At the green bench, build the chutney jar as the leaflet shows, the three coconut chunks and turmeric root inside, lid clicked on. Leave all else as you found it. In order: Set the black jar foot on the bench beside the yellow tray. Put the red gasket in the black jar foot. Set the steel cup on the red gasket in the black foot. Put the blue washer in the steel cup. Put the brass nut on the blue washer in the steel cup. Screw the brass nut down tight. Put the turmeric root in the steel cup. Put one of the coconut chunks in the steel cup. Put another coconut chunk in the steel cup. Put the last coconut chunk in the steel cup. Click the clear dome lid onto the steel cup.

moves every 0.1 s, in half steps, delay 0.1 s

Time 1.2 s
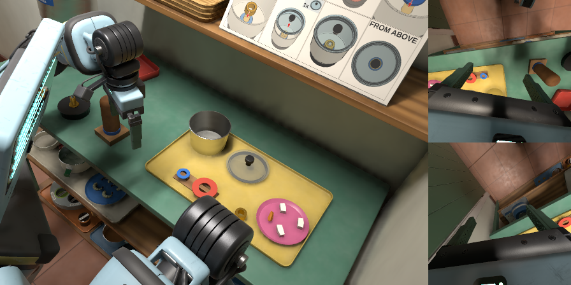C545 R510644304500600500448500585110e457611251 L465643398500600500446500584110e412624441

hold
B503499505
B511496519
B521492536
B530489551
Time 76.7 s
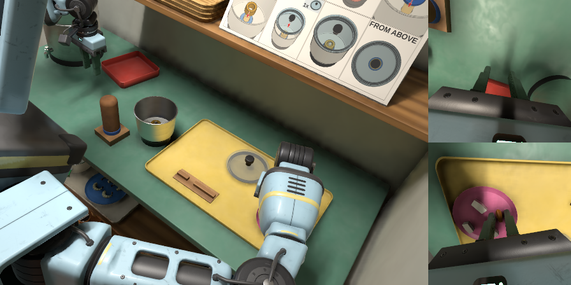C545 R559689374500600500408500539021e532633303 L423667486500600500422500563039e347620481

hold
R500500500500500500497
hold
R500500500500500500497
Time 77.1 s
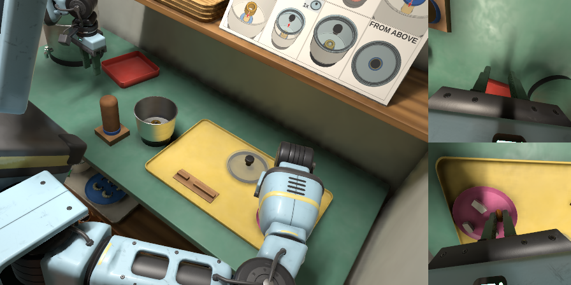C545 R559689374500600500408500539015e532633303 L423667486500600500422500563039e347620481

hold
R500500500500500500497
hold
R498496501
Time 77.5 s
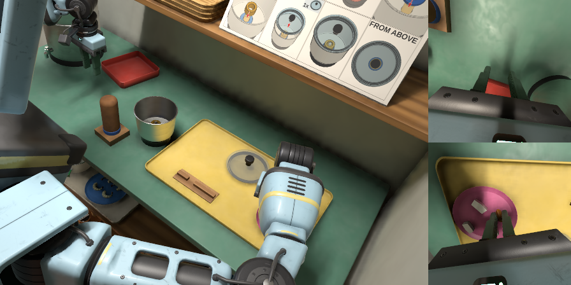C545 R559689374500600500408500539012e532633303 L423667486500600500422500563039e347620481

R496476502500500500496
R490454508500500500508
R464450526
R437458544
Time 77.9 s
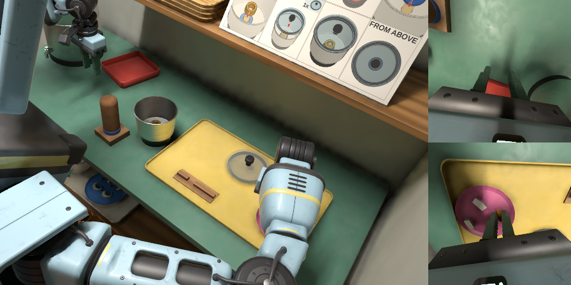C545 R558684375500600500408500539011e532632303 L423667486500600500422500563039e347620481

R424468553
R422472557
R420476558e505488550
R420474558e503486551
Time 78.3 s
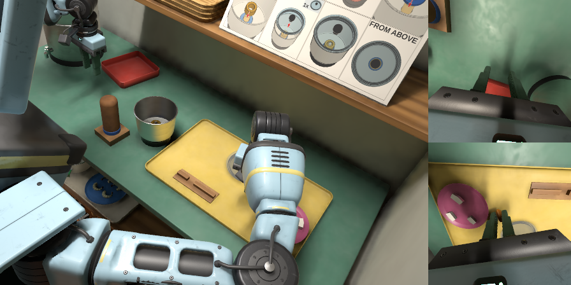C545 R542676386500600500408500539011e533630311 L423667486500600500422500563039e347620481

R422474557e500488559
R422476557e498488563
R420476558500500500500
R420474558
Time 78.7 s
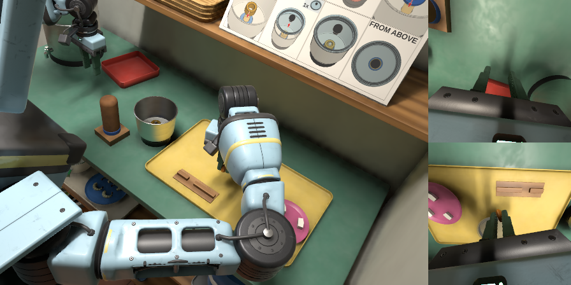C545 R525670399500600500408500539011e533627324 L423666486500600500422500563039e347619481

R422474557
R420474558
R420474558e478480576
R422476557e474478573
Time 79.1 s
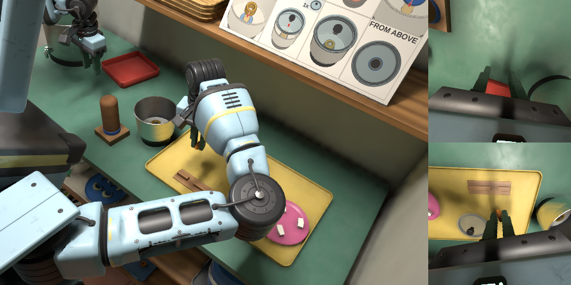C545 R507665412500600500408500539011e530625341 L423667486500600500422500563039e347619481

R420478558e467478577
R420484558
R420490558
R423498556
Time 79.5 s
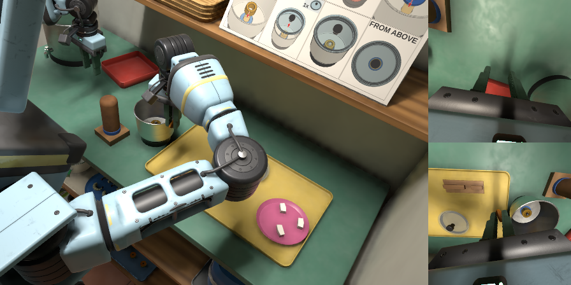C545 R490660424500600499408500539011e523620358 L423666486500600500422500563039e347619481

R438502545
R457506530
R478504514
hold
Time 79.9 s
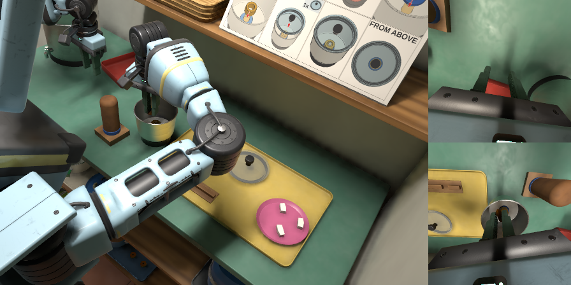C545 R476660434500600499408500539011e514620370 L423667486500600500422500563039e347619481

R500500500
hold
hold
R504518500
R507538501
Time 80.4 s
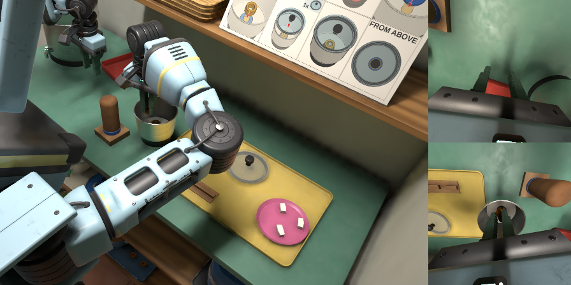C545 R475660435500600500408500539011e514620371 L423667486500600500422500563039e347619481

R507560501e508526493
R503572501
R500570500
R500558500
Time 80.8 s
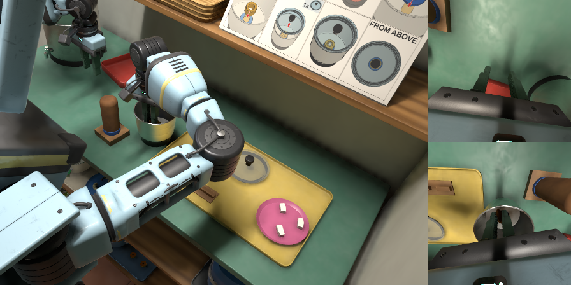C545 R476672435500600499408500539011e515626370 L423667486500600500422500563039e347619481

R500540500
R500528500500500500510
R500514500500500500507
hold
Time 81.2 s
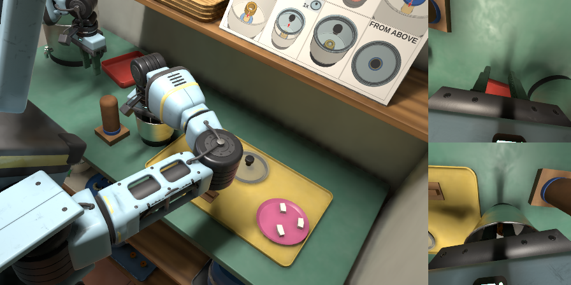C545 R476682435500600499408500539020e515631370 L423667486500600500422500563039e346619481

hold
hold
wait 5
R502474504
R501444506
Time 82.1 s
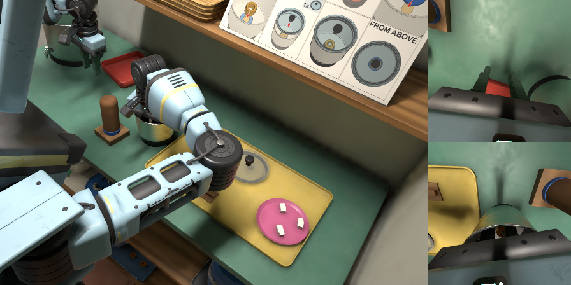C545 R476683435500600499408500539019e515632370 L423667486500600500422500563039e346619481

R501418506e496454505
R509408504500500500505e497446499
R533420489500496500500e513456477
R561446469500492500506
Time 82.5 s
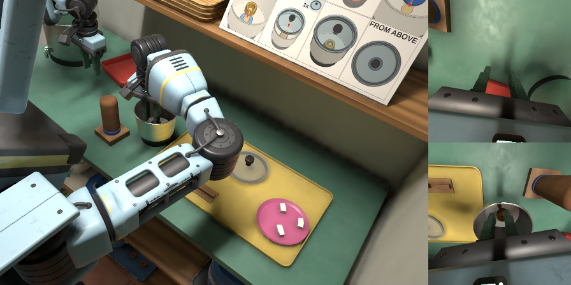C545 R477667436500600500408500539024e515623371 L423667486500600500422500563039e347619481

R580480454500490500500
R587502447500490500500
R589514446500490500500
R589516446500490500500e535508426
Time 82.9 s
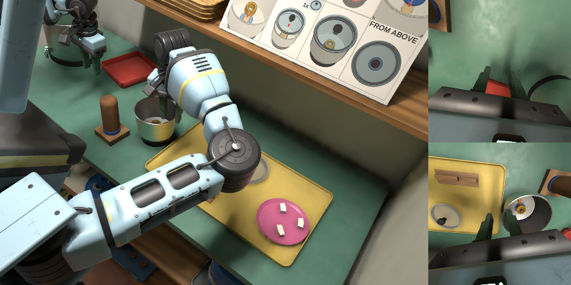C545 R493660427500600500405500533030e523621358 L423667486500600500422500563039e347619481

R589518446499488498500
R588518445499488498503
R587520446500490500500
R589520446500490500500
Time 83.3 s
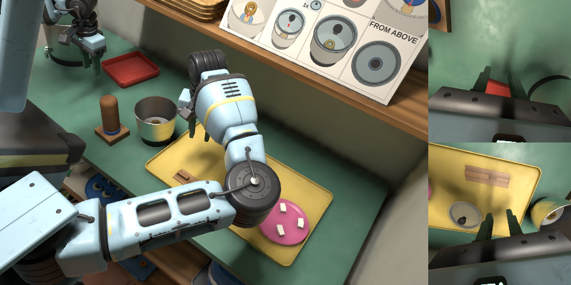C545 R513664415500600500403500524032e530624342 L423667486500600500422500563039e346619481

R589520446500490500500
R587520447498490501500
R587520447499490498500e506504449
R589520446499488498500e504502450
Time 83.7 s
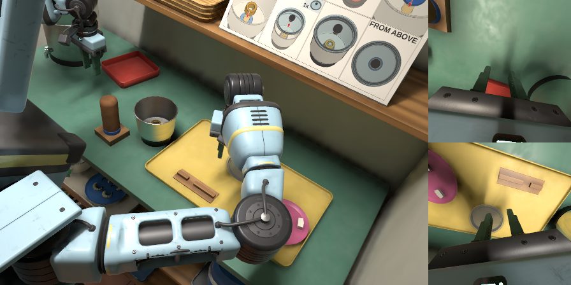C545 R532668403499600501401499517033e533628328 L423667486500600500422500563039e346619481

R589518446500488500500e502504453
R587518447500490500500e500506459
R586520448500490500500e499506464
R584520449499490498500e499506473
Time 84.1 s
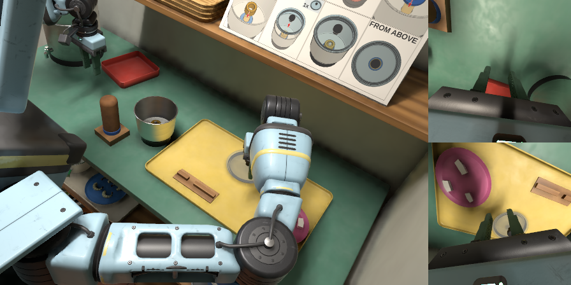C545 R552673391499600501400499508033e533628318 L423666486500600500422500563039e346619481

R569516460499492498500e498504480
R548512471500494500500
R525504487500496500500
R507500496
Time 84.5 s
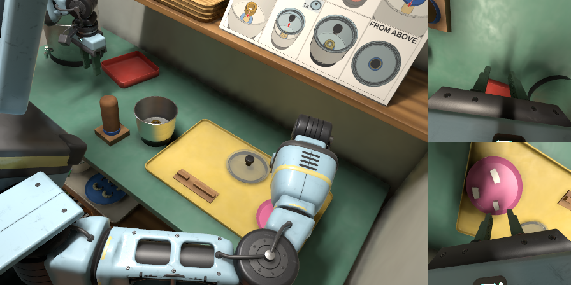C545 R566676382499600501400499502033e533629313 L423667486500600500422500563039e347620481

hold
hold
hold
R500518500500504500497
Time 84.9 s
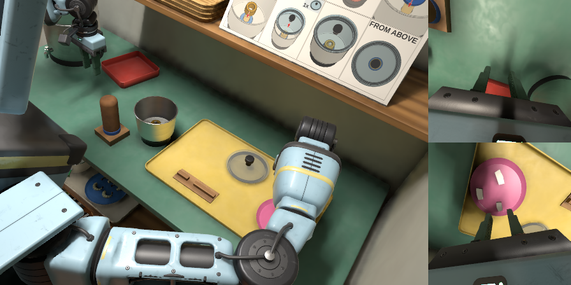C545 R567676381500600500400500501033e533629313 L423667486500600500422500563039e347620481

R499536498500508500496
R501546497500510500500
R502548499500508500497
R500538500
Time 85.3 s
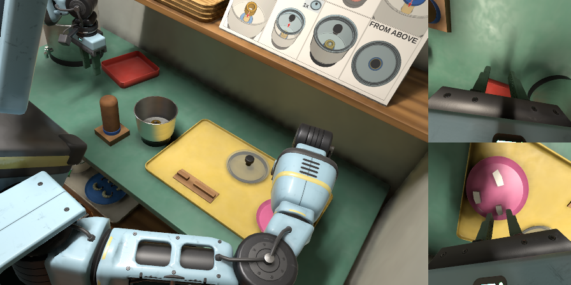C545 R567683381500600500400500506029e533632313 L423667486500600500422500563039e347620481

R500526500500502500497
R500512500
hold
hold
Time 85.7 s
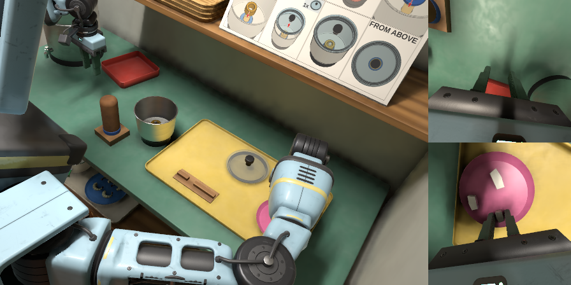C545 R568689381500600500400500509023e533634313 L423667486500600500422500563039e347620481

R500500500500500500497
hold
R500500500500500500497
hold
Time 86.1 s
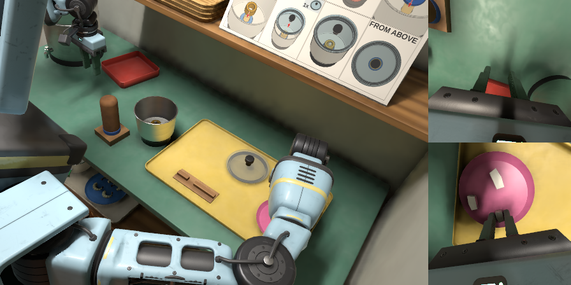C545 R567689381500600500400500509020e533634313 L423667486500600500422500563039e347620481

R500500500500500500497
hold
R500500500500500500497
hold
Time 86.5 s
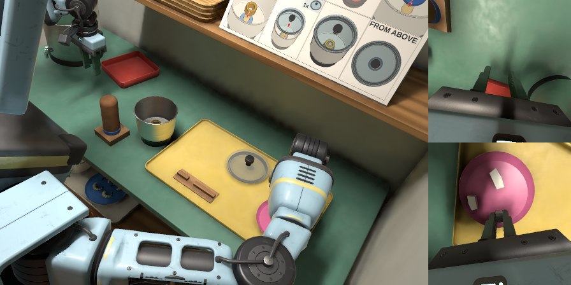C545 R567689381500600500400500509014e533634313 L423667486500600500422500563039e347620481

R496484502
R492458507500500500496
R472446520500498500508
R442454543500494500500e501478518
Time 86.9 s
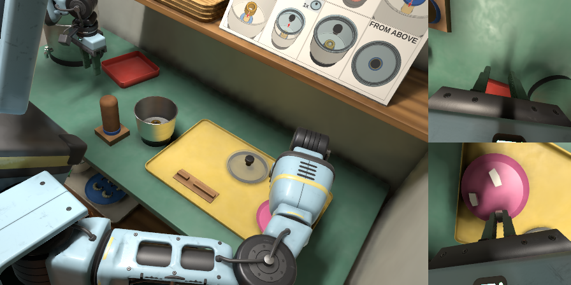C545 R566683382500600500400500508014e533633313 L423667486500600500422500563039e347620481

R423466558499492498500
R417470564499492498500
R415472565500492500500
R415472565501492502500
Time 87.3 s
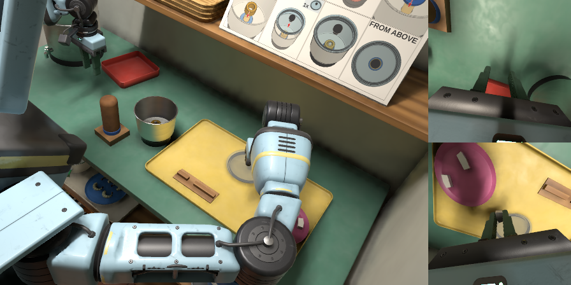C545 R549675395501600500400501503014e533630319 L423667486500600500422500563039e347620481

R413474566501492502500e495486557
R415474565500492500500
R417472564500492500500
R413472566500492500500
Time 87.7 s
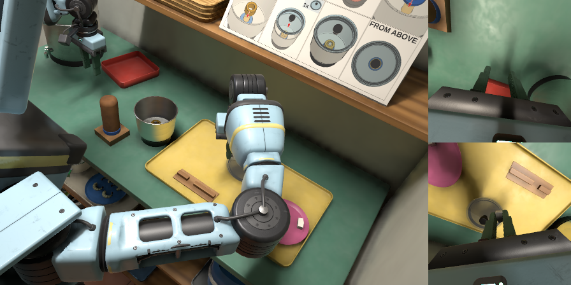C545 R531669409501600500400501497014e532627332 L423667486500600500422500563039e347620481

R414474563500492500500
R415472565500492500500e474480573
R415474565501492502500e469476576
R415476565501492502500
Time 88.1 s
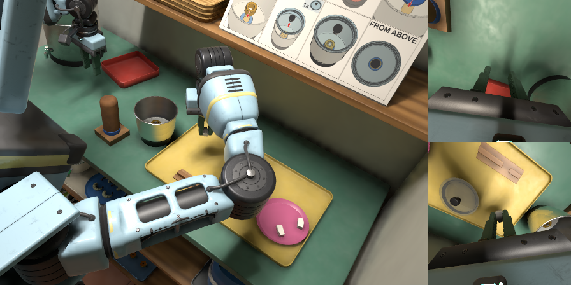C545 R512663424501600500400501490014e528624349 L423666486500600500422500563039e347619481

R413482566500492500500
R414486568502492499500
R413492566502492499500
R413496566502492499500e444486568
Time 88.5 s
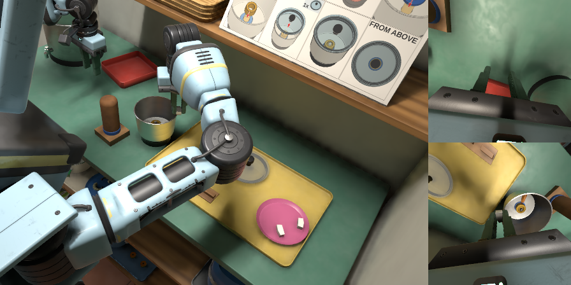C545 R493660438500600500401500484014e518621366 L423667486500600500422500563039e347619481

R423502558502492499500
R443506545500494500500
R465506528499496503500
R485502510
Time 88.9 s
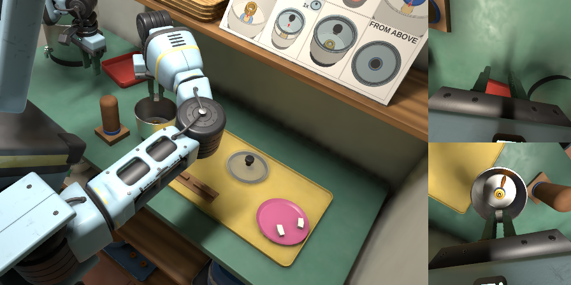C545 R478660450501600500402501479014e506619379 L423667486500600500422500563039e347619481

hold
hold
hold
hold
R504520498
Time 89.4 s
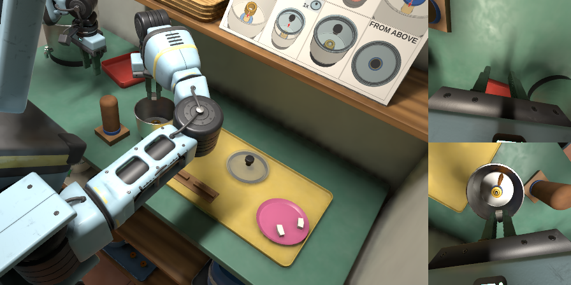C545 R477660450500600500402500479014e505620381 L423667486500600500422500563039e347619481

R506540499
R504560500
R502570499
R499570498e508532493
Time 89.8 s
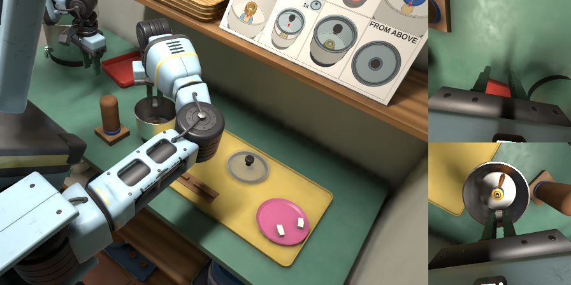C545 R478668450500600500402500479014e506624380 L423667486500600500422500563039e347619481

R500560500
R500542500
R500528500500500500510
R501512502500500500507
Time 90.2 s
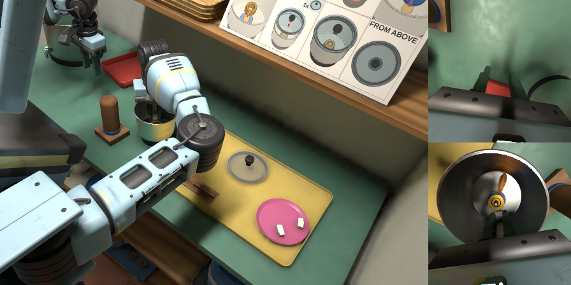C545 R478681450500600500402500479014e507630380 L423667486500600500422500563039e347619481

hold
hold
hold
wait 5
R501474497
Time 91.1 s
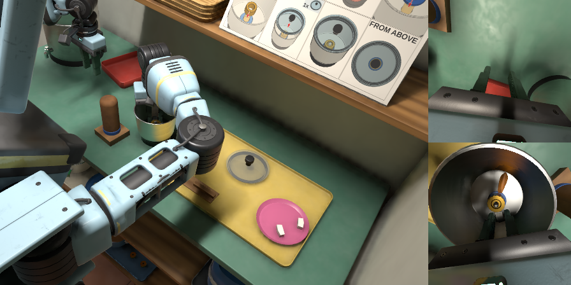C545 R478683450500600500402500479021e507631380 L423667486500600500422500563039e347619481

R501444493
R501416490
R505406484500500500504e505448493
R526422468e523454471
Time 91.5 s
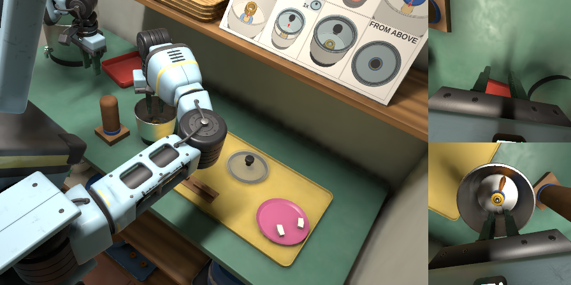C545 R478669449500600500402500479022e507626379 L423667486500600500422500563039e347619481

R551448447500502500504
R568478433
R574502427500502500503
R575512425500502500500
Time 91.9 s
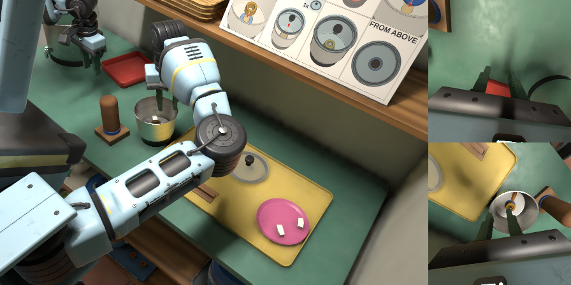C545 R489660437500600501402500480032e515620369 L423667486500600500422500563039e346619481

R577512424e548508417
R576514426498504501500
R576516426
R576520426
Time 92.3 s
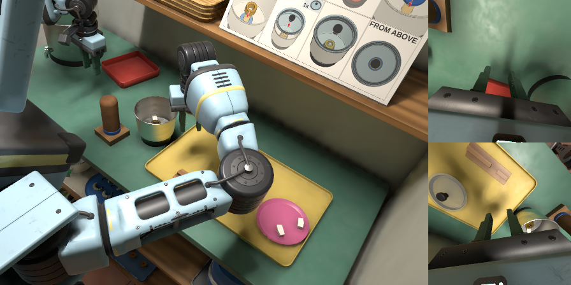C545 R506663420500600501402500482032e527623351 L423666486500600500422500563039e346619481

R576518426499502498500
R574518427e518510417
R576516426500504500500e513502415
R574516427
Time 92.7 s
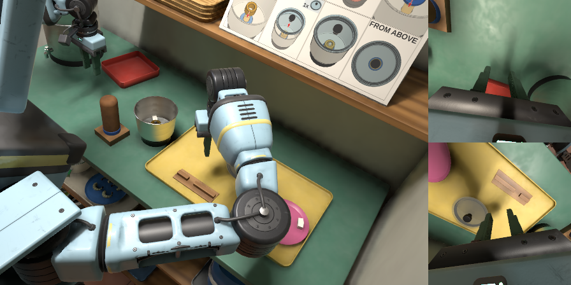C545 R523667404500600501401500484032e532626332 L423667486500600500422500563039e346619481

R576518426
R576520426497502499500
R575518429
R575516429500504500500
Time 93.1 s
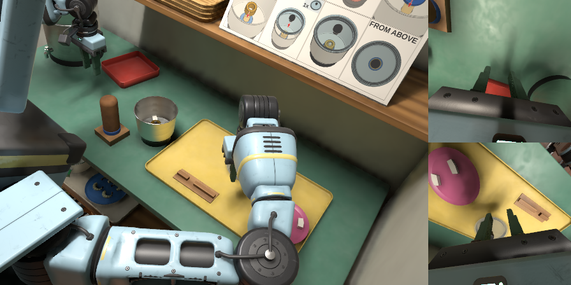C545 R539671387500600500401500485032e533628314 L423667486500600500422500563039e346619481

R576516426
R576518426500502500500
R572518431499502498500e490498453
R557514446e493496470
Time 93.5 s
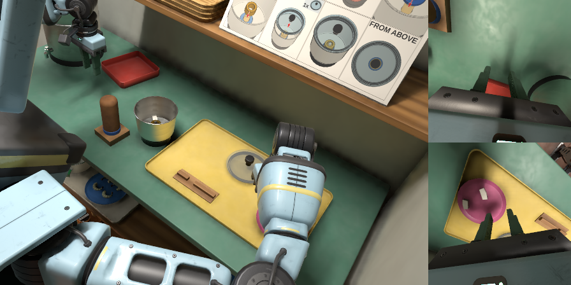C545 R556674371500600501401500487032e531630301 L423667486500600500422500563039e346619481

R541508462500502500500e495500482
R521504480e498500492
Re499496494
R500500500
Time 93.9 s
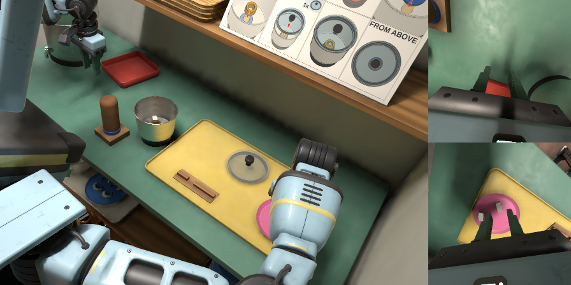C545 R563676364500600500401500489032e530630296 L423667486500600500422500563039e346619481

hold
hold
hold
hold
R501518502500498500497
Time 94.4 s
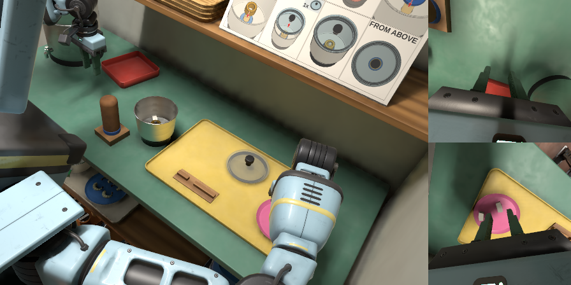C545 R563676364500600500401500489032e530629295 L423666486500600500422500563039e347619481

R501536502
R501548502500498500497
R500550500
R500540500500500500497
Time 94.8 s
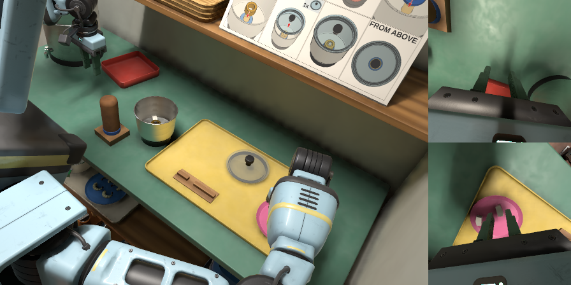C545 R563684364500600500401500487026e530631295 L423667486500600500422500563039e347619481

R500526500
R500512500
hold
hold
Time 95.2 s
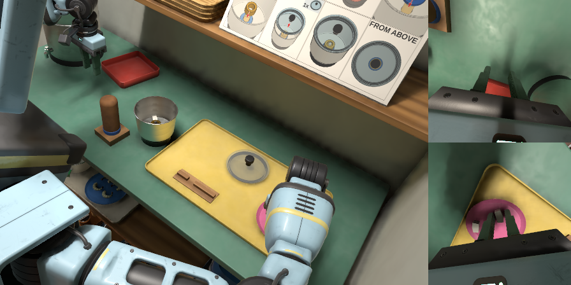C545 R563689364500600500401500487023e530633295 L423667486500600500422500563039e347619481

R500500500500500500497
R500500500500500500496
R500500500500500500497
hold
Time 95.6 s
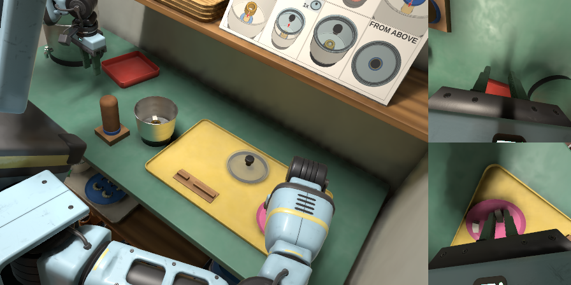C545 R563689364500600500401500487017e530633295 L423667486500600500422500563039e347619481

R500500500498500501497
hold
R500500500500500500497
hold
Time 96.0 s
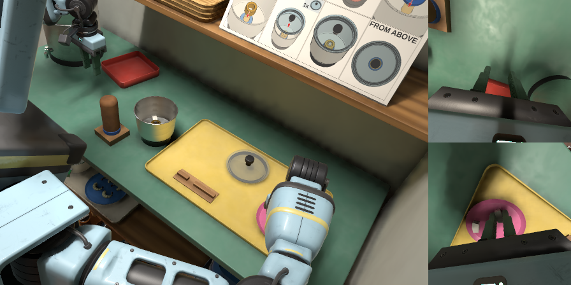C545 R563689364500600500401500487014e530633296 L423667486500600500422500563039e347619481

R500496500
R497476504500498500496
R490454510500496500508
R465450533500490500500
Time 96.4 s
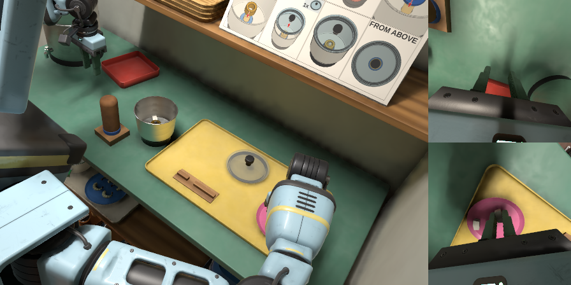C545 R563685365500600500401500486014e530632296 L423667486500600500422500563039e347619481

R441460555500486500500
R427470567500482500500
R424474569500480500500e510490547
R425476566500480500500
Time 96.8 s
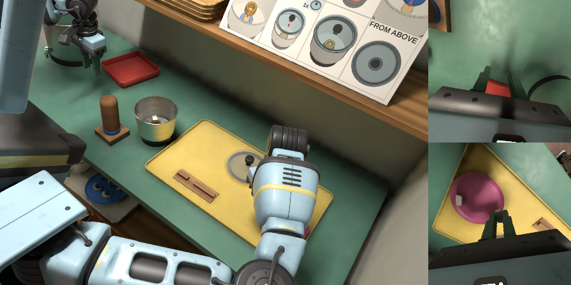C545 R550677377500600500403500475014e532631302 L423667486500600500422500563039e347619481

R423476567500480500500
R424476569500480500500
R425476571500480500500
R424476569500482500500e499486573
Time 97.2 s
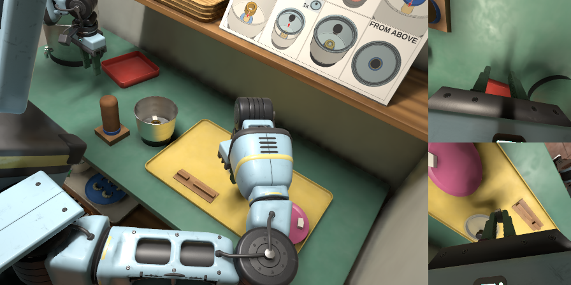C545 R533672392500600500408500461014e533629315 L423667486500600500422500563039e347619481

R426476568500482500500e495482578
R426476568500480500500e491486580
R424478569501480502500e486488583
R424476569501480502500e480484584
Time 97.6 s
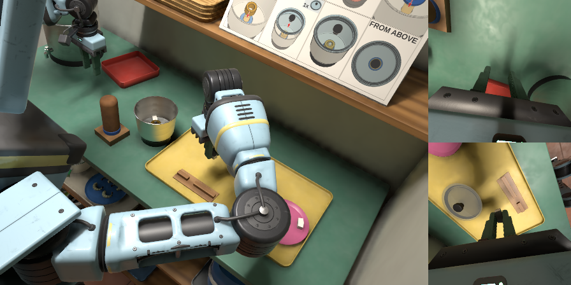C545 R517667407500600500415500448014e532626332 L423667486500600500422500563039e347619481

R426476568500480500500
R426478568500480500500
R426480568500482500500
R425484571500482500500
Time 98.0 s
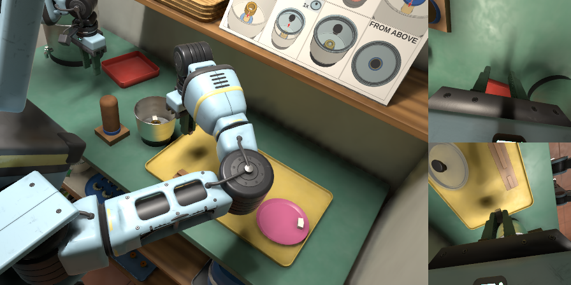C545 R500662422500600499424500435014e527623350 L423667486500600500422500563039e347619481

R427490567500482500500e456488577
R442498552502484499500e462490560
R458504537502488499500e472496540
R478504519e486500519
